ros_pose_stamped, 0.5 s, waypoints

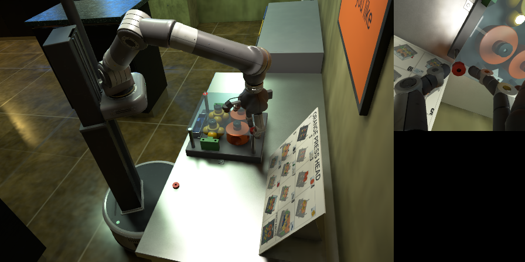R 560 -418 173, 0 6 -100, -3 100 6, 34, tips 0 -29 176, 30 120 161, 0 27 178, -30 119 162. Base. Camera 294 -1213 863, 5 77 -63, 97 -18 -14
pose: {position: {x: 0.5596, y: -0.4185, z: 0.1730}, orientation: {x: 0.013, y: -1.000, z: -0.028, w: 0.001}}
gripper: {position: 0.0335}
thumb: {thumb_x: 0.0000, thumb_y: -0.0294, thumb_z: 0.1762}
index: {index_x: 0.0303, index_y: 0.1200, index_z: 0.1608}
middle: {middle_x: 0.0000, middle_y: 0.0274, middle_z: 0.1778}
ring: {ring_x: -0.0303, ring_y: 0.1193, ring_z: 0.1616}
base: {forward: 0.0000, left: 0.0000, turn_left: 0.000}

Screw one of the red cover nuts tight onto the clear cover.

pose: {position: {x: 0.5590, y: -0.4177, z: 0.1726}, orientation: {x: -0.022, y: -0.999, z: -0.023, w: -0.002}}
gripper: {position: 0.0235}
thumb: {thumb_x: 0.0000, thumb_y: -0.0261, thumb_z: 0.1755}
index: {index_x: 0.0303, index_y: 0.1242, index_z: 0.1570}
middle: {middle_x: 0.0000, middle_y: 0.0231, middle_z: 0.1773}
ring: {ring_x: -0.0303, ring_y: 0.1249, ring_z: 0.1571}
